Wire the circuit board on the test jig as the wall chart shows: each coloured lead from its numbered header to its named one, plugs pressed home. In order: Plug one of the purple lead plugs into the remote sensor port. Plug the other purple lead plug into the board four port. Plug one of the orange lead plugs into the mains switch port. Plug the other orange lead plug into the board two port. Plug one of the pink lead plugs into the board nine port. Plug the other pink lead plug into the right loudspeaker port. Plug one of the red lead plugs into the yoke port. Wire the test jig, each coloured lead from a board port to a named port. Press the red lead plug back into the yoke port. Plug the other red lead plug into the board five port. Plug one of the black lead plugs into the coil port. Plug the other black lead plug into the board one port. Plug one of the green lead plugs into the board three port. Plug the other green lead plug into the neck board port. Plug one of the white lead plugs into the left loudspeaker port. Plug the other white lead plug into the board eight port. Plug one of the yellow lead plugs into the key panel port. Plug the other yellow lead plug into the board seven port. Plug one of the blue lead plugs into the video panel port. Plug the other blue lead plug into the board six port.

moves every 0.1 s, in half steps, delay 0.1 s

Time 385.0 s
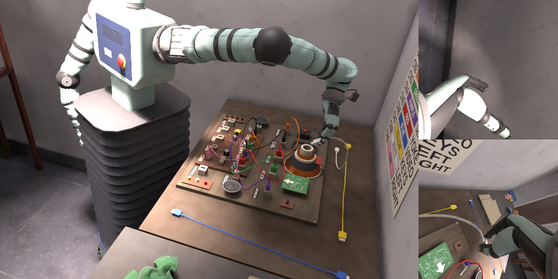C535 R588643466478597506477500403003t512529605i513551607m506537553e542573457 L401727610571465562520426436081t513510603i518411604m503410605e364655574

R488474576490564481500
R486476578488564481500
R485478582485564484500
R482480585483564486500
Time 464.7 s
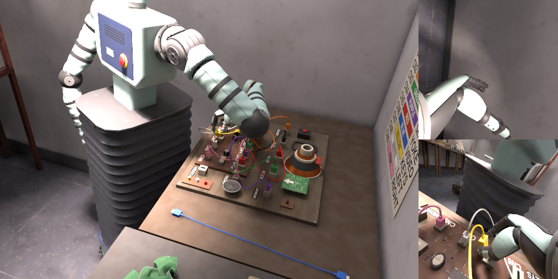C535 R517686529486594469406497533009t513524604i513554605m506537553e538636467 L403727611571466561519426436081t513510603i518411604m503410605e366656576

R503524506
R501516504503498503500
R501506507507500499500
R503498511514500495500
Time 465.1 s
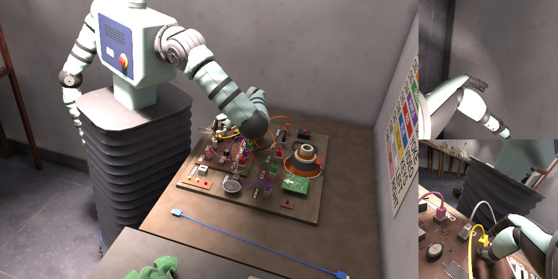C535 R517690530483595473405491530009t513524604i513554605m506537553e538637468 L403727611571466561519426436081t513510603i518411604m503410605e366656576

R503496509518500493500
R503496509518502493500
R503496509517502495500
R503496509516502496500
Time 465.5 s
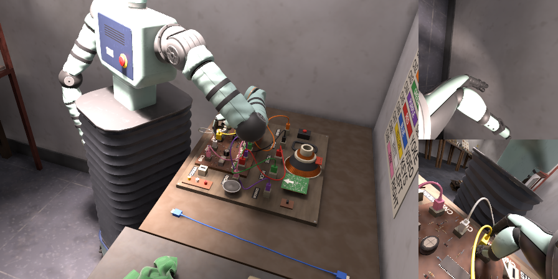C535 R518690532487598486405492529008t515525604i513553605m506537553e535637465 L403727611571466561519426436081t513510603i518411604m503410605e366656576

R503496506511502497500
R501496504509500497500
Rt499513496i502486495
R500494503
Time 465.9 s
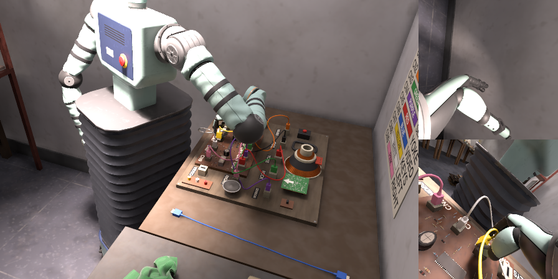C535 R518690533489599493405491529006t515526604i513552605m506537553e534637463 L403727611571466561519426436081t513510603i518411604m503410605e366656576

R500482503
R501474504
R503484509
R504496516
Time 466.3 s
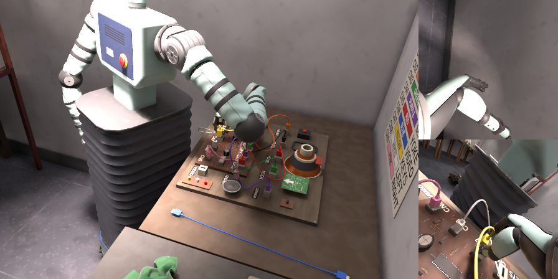C535 R519686534489599493405492529006t514526604i513552605m506537553e535636463 L403727611571466561519426436081t513510603i518411604m503410605e366656576

R503502514
R501504507
hold
R501500501
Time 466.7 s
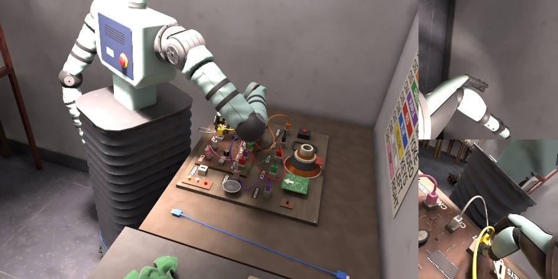C535 R519687535489599493405491529006t513526604i513552605m506537553e535637465 L403727611571466561519426436081t513510603i518411604m503410605e366656576

hold
hold
hold
hold
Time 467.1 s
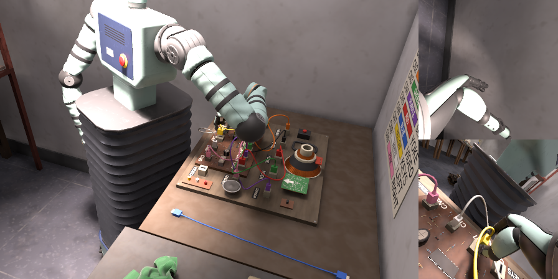C535 R519688535489599493405491529006t513526604i513552605m506537553e535637465 L403727611571466561519426436081t513510603i518411604m503410605e366656576

hold
hold
hold
hold
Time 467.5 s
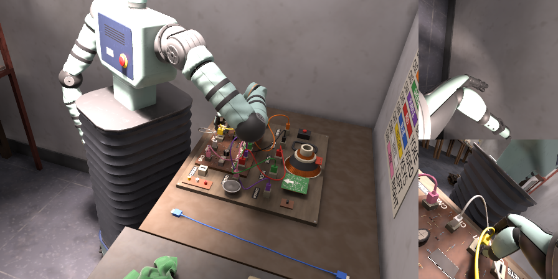C535 R519688535489599493405491529006t513526604i513552605m506537553e535637465 L403727611571466561519426436081t513510603i518411604m503410605e366656576

hold
hold
hold
hold
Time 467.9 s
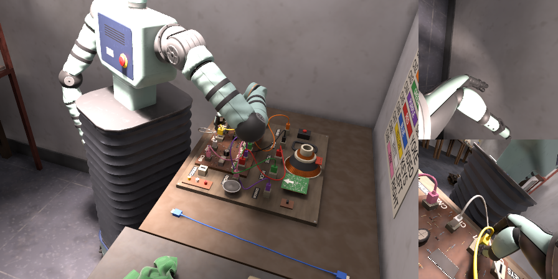C535 R519688535489599493405491529006t513526604i513552605m506537553e535637465 L403727611571466561519426436081t513510603i518411604m503410605e366656576

hold
hold
hold
hold
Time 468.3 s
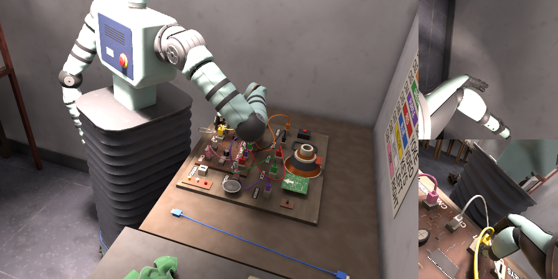C535 R519688535489599493405491529006t513526604i513552605m506537553e535637465 L403727611571466561519426436081t513510603i518411604m503410605e366656576

hold
hold
hold
hold
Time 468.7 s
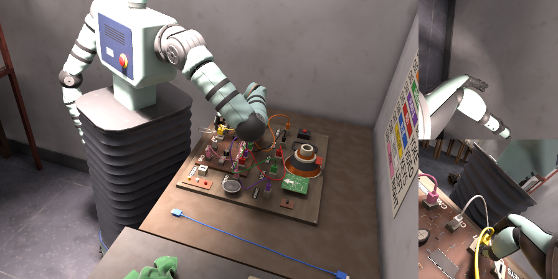C535 R519688535489599493405491529006t513526604i513552605m506537553e535637465 L403727611571466561519426436081t513510603i518411604m503410605e366656576

hold
hold
R500500503487508498500
R500504506479512495500e503512517
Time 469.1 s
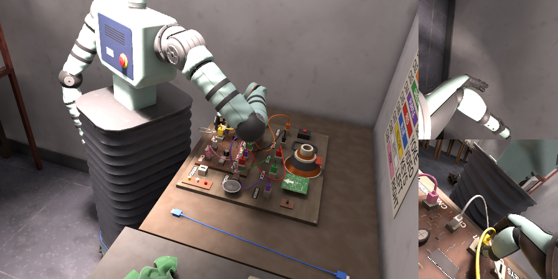C535 R519688535489599489405493532006t513526604i513552605m506537553e536637466 L403727611571466561519426436081t513510603i518411604m503410605e366656576

R500504506486508497500
R500504503
R501506501
R500506500
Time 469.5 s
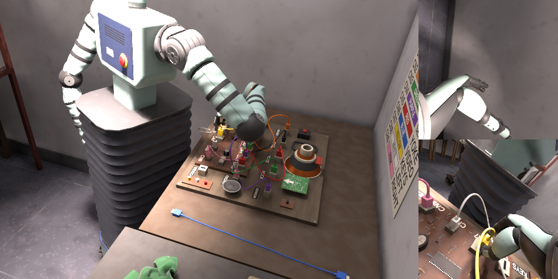C535 R520689536490598483407496536007t513526604i513552605m506537553e536639467 L403727611571466561519426436081t513510603i518411604m503410605e366656576

R500506500
Rt502512496i502488496
hold
hold
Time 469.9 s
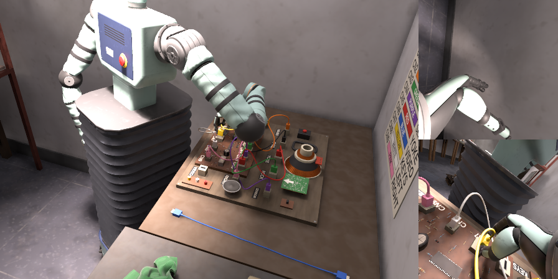C535 R519689536490598483407496535008t514525604i513553605m506537553e536639468 L403727611571466561519426436081t513510603i518411604m503410605e366656576

R500504500500502500500t503521493i504479492
Rt504530486i506470485
R500506497504500501500t504531486
R501508496506500503500
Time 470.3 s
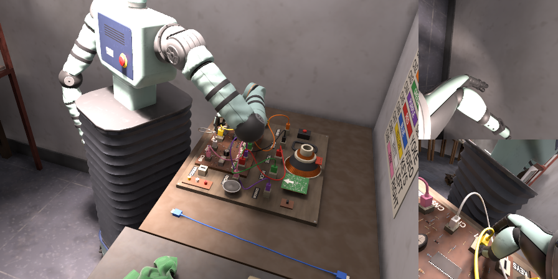C535 R519689536489598485407495536007t514525604i513553605m506537553e535639467 L403727611571466561519426436081t513510603i518411604m503410605e366656576

R500510497499502499500
R500512500493502496500
R501514501494500503500
R504514499498500513500
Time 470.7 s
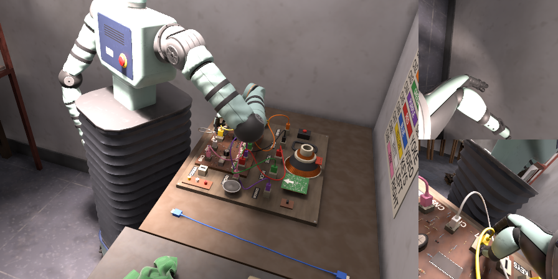C535 R519690536489598482407496537007t514525604i513553605m506537553e536639468 L403727611571466561519426436081t513510603i518411604m503410605e366656576

R506514497505502514500
R504514496508502509500
R501512496507502499500t503530486i506469484
R499514499502502490500
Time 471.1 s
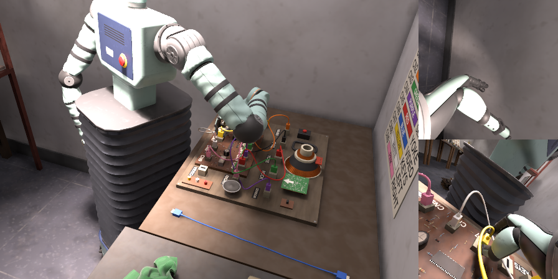C535 R520691535483598487408489537007t514526603i513554605m506537553e534640467 L403727611571466561519426436081t513510603i518411604m503410605e366656576

R497514500496500487500
R499514501493498490500
R501514501493498501500
R503514500497498508500
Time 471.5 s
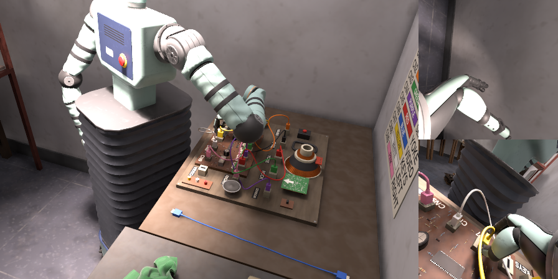C535 R519691536488598483407495537007t514526603i513553605m506537553e535640468 L403727611571466561519426436081t513510603i518411604m503410605e366656576

hold
R501514499504500499500
hold
hold
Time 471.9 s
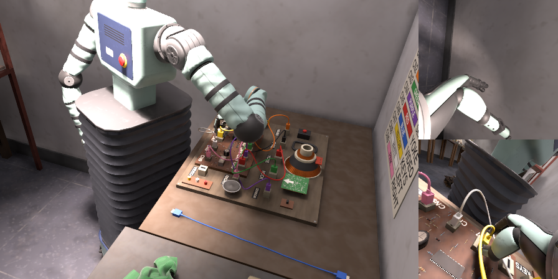C535 R519692536487598484407493536007t514526603i513553605m506537553e535640468 L403727611571466561519426436081t513510603i518411604m503410605e366656576

R500508500t502527488i506471486m500500499
R500504500t501520493i504478491
R500502500t500515495i503483494
R499500501t500512497i502486496
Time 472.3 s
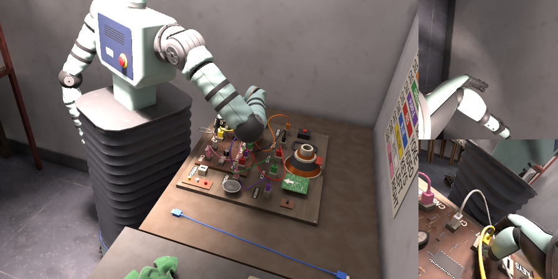C535 R519691536487598484407493536008t514525604i513554605m506537552e535640467 L403727611571466561519426436081t513510603i518411604m503410605e366656576

R500500503t500509498i502489497
R501498501t500508499i502491498
R501496501t500507498i501493498m500500501
R501492501t500506498i501493498
R500488500t500505499i501494499m500500502
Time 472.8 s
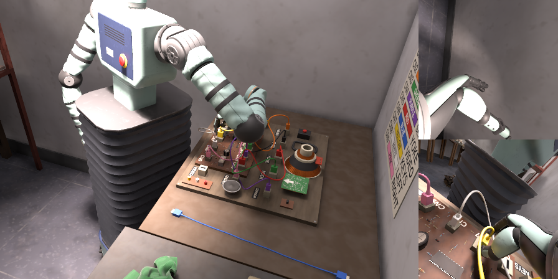C535 R519691536487598484407493536009t514524604i513554606m506537553e535639467 L403727611571466561519426436081t513510603i518411604m503410605e366656576

R499486501
Rt500504499i500494498m500500502
Rm500500502
Ri500495499m500500502
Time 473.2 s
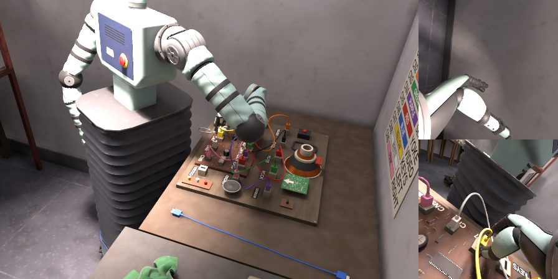C535 R519689536487598484407493536010t513523604i513554605m506537555e535639467 L403727611571466561519426436081t513510603i518411604m503410605e366656576

R501494501
Rt501503499i501497499
Rt500501500i500498499
Rt500499500i500500499m500500499
Rt500498500i500501500
Rt500498500i500502500
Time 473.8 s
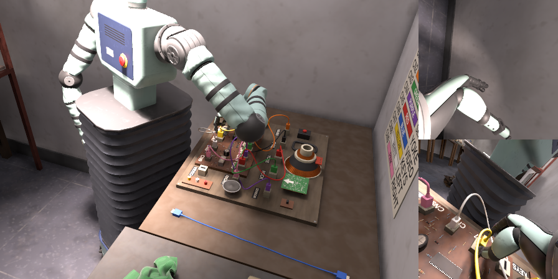C535 R519689536487598484407493536013t513522604i513556606m506537555e536639467 L403727611571466561519426436081t513510603i518411604m503410605e366656576

Rt500498500
R500496500t500499500
R499486499503500494500i500501500m500499503
R500474497507498487500m499500505
R501472496507498487500m499500505
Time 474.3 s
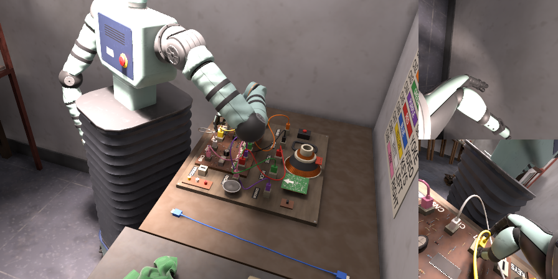C535 R520686535492599487407497536014t513521604i513558606m506537558e536637465 L403727611571466561519426436081t513510603i518411604m503410605e366656576

R500478497506498492500m500500504
R500486500504498496500m500500502
R500494500m500500502
hold
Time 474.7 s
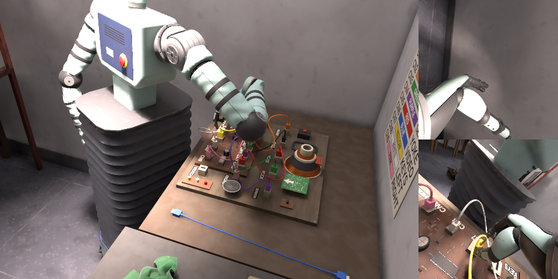C535 R520683535496599490406500534014t513521604i513558606m505536562e536635463 L403727611571466561519426436081t513510603i518411604m503410605e366656576

hold
Rt499502500i500496500
Rt499505500i500494500
Ri500494500
Rt500504500i500494500
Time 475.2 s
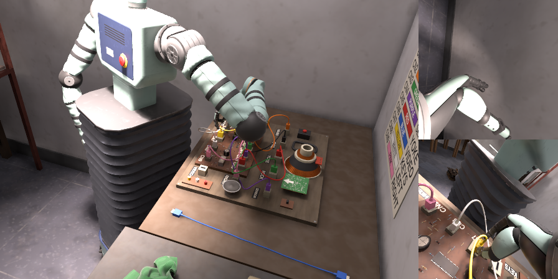C535 R520683535496599490406500534008t512524604i513553606m505537562e536635463 L403727611571466561519426436081t513510603i518411604m503410605e366656576

Rt500504500
Rt500501500
Rt500505499i501493498m500500499
Rt500502500i500499499m499500500
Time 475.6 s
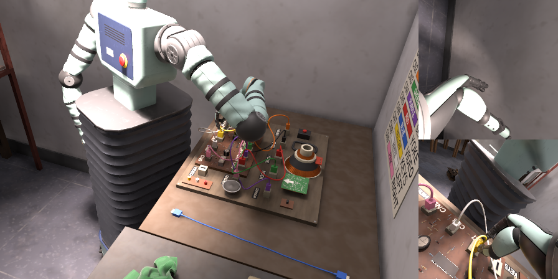C535 R520683535496599490406499534002t513528604i513549606m505537562e536635463 L403727611571466561519426436081t513510603i518411604m503410605e366656576

Rm499500500
R500500503m500500501
R499502504
R499504504
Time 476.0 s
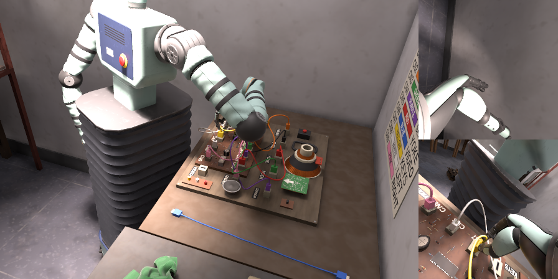C535 R520684535496599490406499534001t513529604i513549605m505537563e536636463 L403727611571466561519426436081t513510603i518411604m503410605e366656576

R499504504m500500499
R500504503497500500500
R500504503494500500500
R499504501497500497500
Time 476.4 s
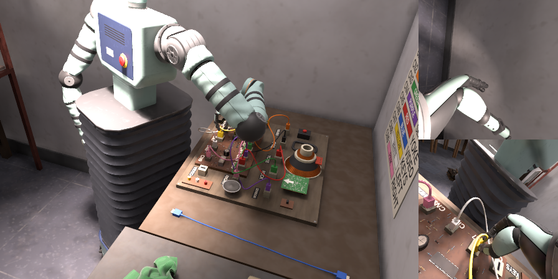C535 R519685535496599488406500534001t513529604i513549605m505537562e536636465 L403727611571466561519426436081t513510603i518411604m503410605e366656576

R497506500503500494500
R499506499506500497500i500501501
R503508497506500500500t500502500
R504510499501500501500t501508498i501497499m500500499
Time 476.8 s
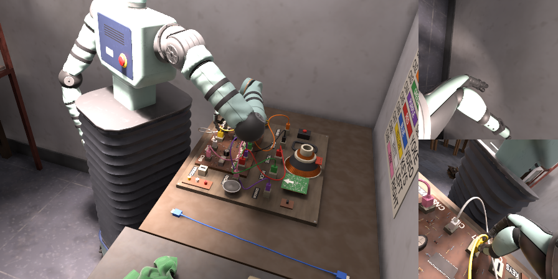C535 R519685536497600491406500534001t513529605i514547605m505537562e535636463 L403727611571466561519426436081t513510603i518411604m503410605e366656576

R504512499497500503500t501513496i501492497m500500497
Rt501510497i501494498
Rt501508497i500497499m500500497
Rt501507498i500498500m500500497
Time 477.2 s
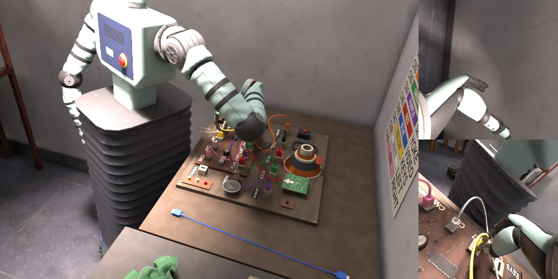C535 R519686536496599490406500534000t512530604i514545604m505537559e535636464 L403727611571466561519426436081t513510603i518411604m503410605e366656576

Rt501506499i500499500
Rt501506499m500500498
R501504501t501501499i500504501m500499500
R501500501t500493500i499511501m500500502
R501496501t500487500i499516501m500501503
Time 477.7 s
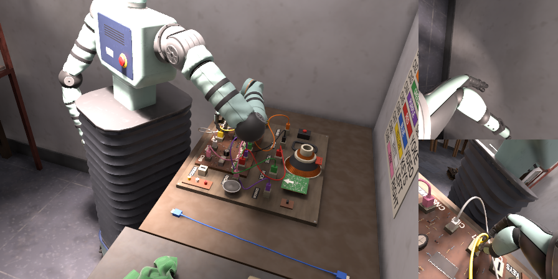C535 R519686536496599490406500534000t513529604i514547604m505537558e535637464 L403727611571466561519426436081t513510603i518411604m503410605e366656576

R501492501t500486500i499516501m500501503
R504480504t500492500i499511501m500500502
R511464506i499503500
R530442507m500499502e521480507
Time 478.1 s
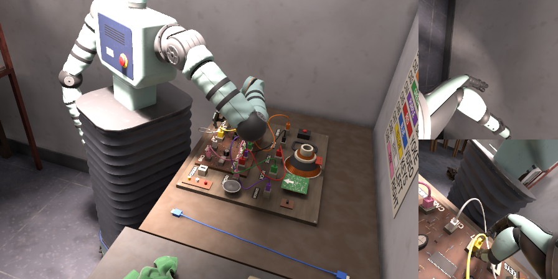C535 R521681536496599490406500534021t513517604i513563605m505537561e537635464 L403727611571466561519426436081t513510603i518411604m503410605e366656576

R547422508i500499500m500500501
R554410501m500500501
R552406494m500500501
R540400492
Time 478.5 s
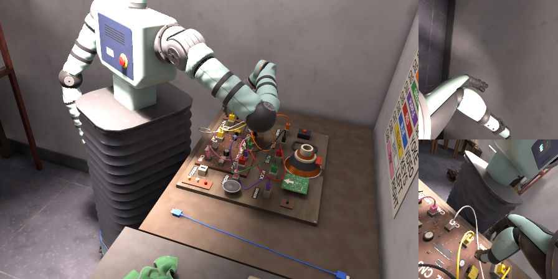C535 R532663536496599490406500534021t513516604i513563605m505537562e544625465 L403727611571466561519426436081t513510603i518411604m503410605e366656576

R526400495
R511426497
R504458499e507488504
R501480501
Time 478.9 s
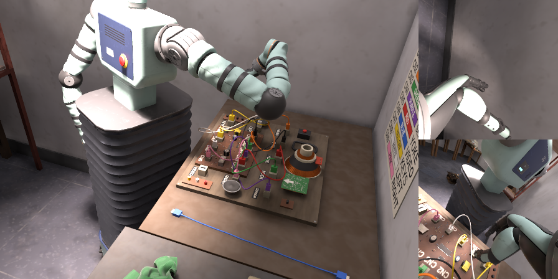C535 R535647535496599490406500534021t513516604i513563605m505537562e547617465 L403727611571466561519426436081t513510603i518411604m503410605e366656576

R501492501
hold
hold
R499498501 B500500499
B500500494
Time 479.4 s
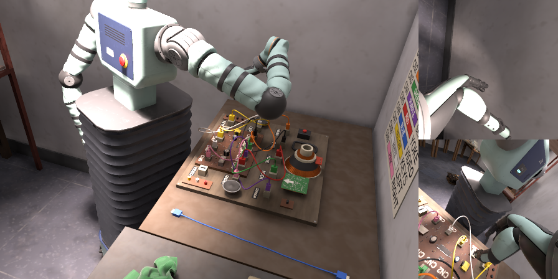C535 R535646535496599490406500534021t513516604i513563605m505537562e547617465 L403727611571466561519426436081t513510603i518411604m503410605e366656576

B500500484
B500500472
B500500462
B499501453
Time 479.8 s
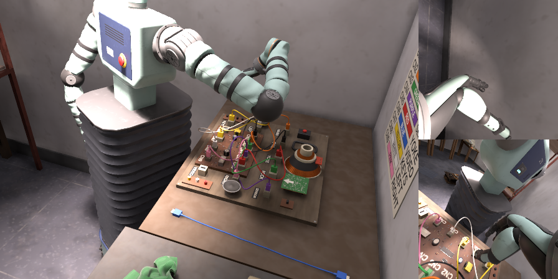C535 R535646529495599490408500540021t513516604i513563605m505537562e541617457 L407727614575466556515426435081t513510603i518411604m503410605e369656582

B499501444
B499500436
B499500430
B500501426
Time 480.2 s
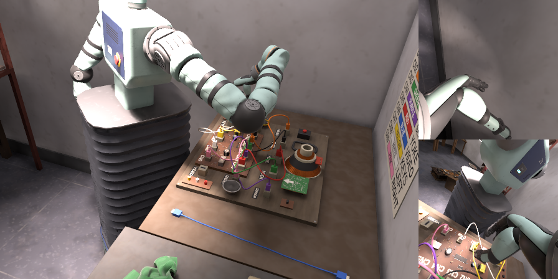C535 R530646513494599491417500556021t513516604i513563605m505537562e521617440 L420727619584466542503426433081t513510603i518411604m503410605e377656595

B500501424
B499501424
B499501425
B499500427
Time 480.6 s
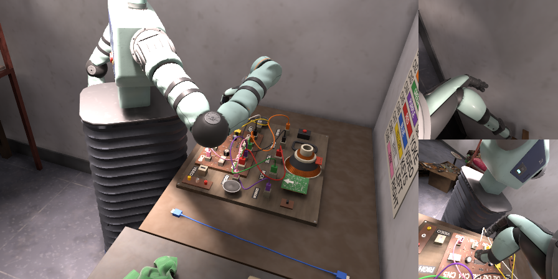C535 R519646493492599493433500574021t513516604i513563605m505537562e494617424 L437727622592466521487426434081t513510603i518411604m503410605e390656609

B499500432
B500501438
B500501446
B500500455
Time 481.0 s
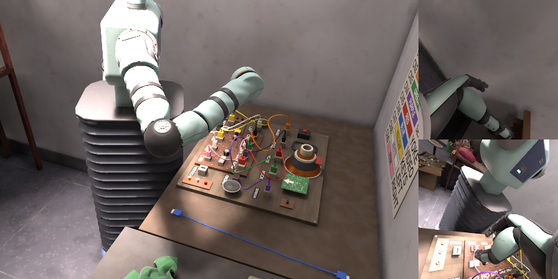C535 R507646478491599495449500586021t513516604i513563605m505537562e470617416 L453727621594466502474426438081t513510603i518411604m503410605e403656618

B500500465
B499500476
B499500488
hold
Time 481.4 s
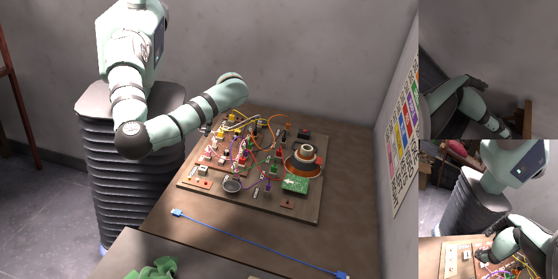C535 R500646473490599496458500591021t513516604i513563605m505537562e459617414 L460727620594466493468426441081t513510603i518411604m503410605e408656621

hold
hold
hold
hold
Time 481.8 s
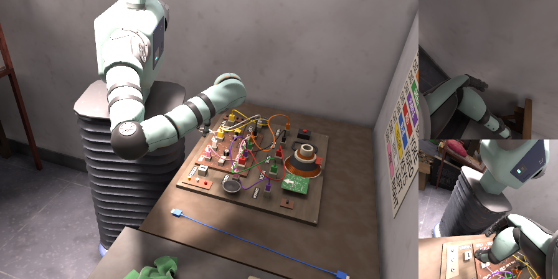C535 R500646472490599496458500591021t513516604i513563605m505537562e459617414 L460727620594466493468426441081t513510603i518411604m503410605e408656621

hold
R497488497501492496500
R496478493504482493500
R492478483510464487500
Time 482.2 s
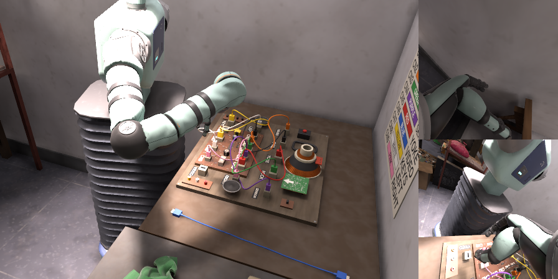C535 R500645472492600496454500589021t513516604i513563605m505537562e459617414 L460727620594466493468426441081t513510603i518411604m503410605e408656621

R488482473513448482500
R483486466517438480500
R484492463523434481500
R484500463526434483500
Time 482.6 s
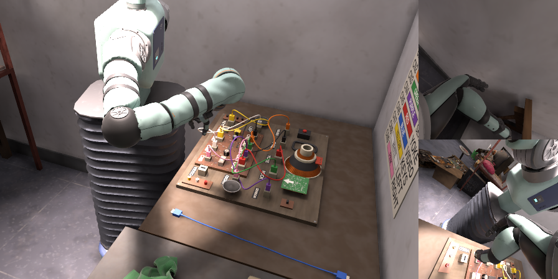C535 R497642465507599511418499557021t513516604i513563605m505537562e455603411 L460727620594466493468426441081t513510603i518411604m503410605e408656621

R486506463526436486500
R488510462526434489500
R488514462527434493500
R489520463528434498500
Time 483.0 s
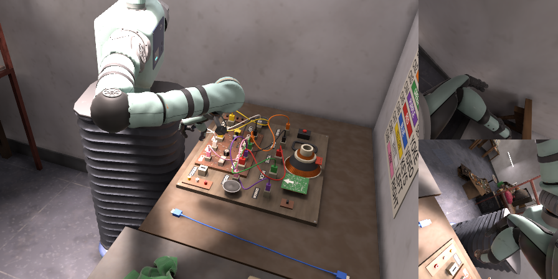C535 R493645456503594535401499511021t513516604i513563605m505537562e453593410 L460727620594466493468426441081t513510603i518411604m503410605e408656621

R491524462528434500500
R492530463528434503500
R492538466527434507500
R492548469525434512500
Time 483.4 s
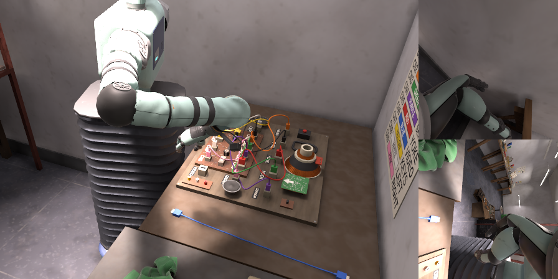C535 R490652448478583551408500461020t513516604i513563605m505537562e458592410 L460727620594466493468426441081t513510603i518411604m503410605e408656621

R493558470524434513500
R496572473521436516500
R496584476517438517500e572524522
R497598480513446516500e575532528
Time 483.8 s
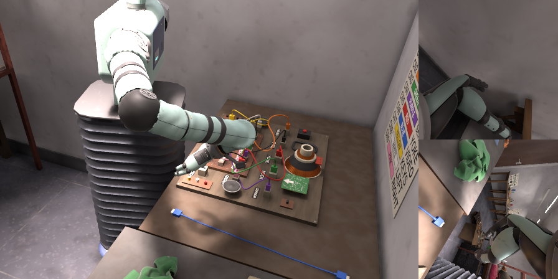C535 R487667441444569546436500423020t513516604i513563605m505537562e471597414 L460727620594466493468426441081t513510603i518411604m503410605e408656621

R499604484508454514500
R499590493506468509500
R500570500503482503500
R500544503
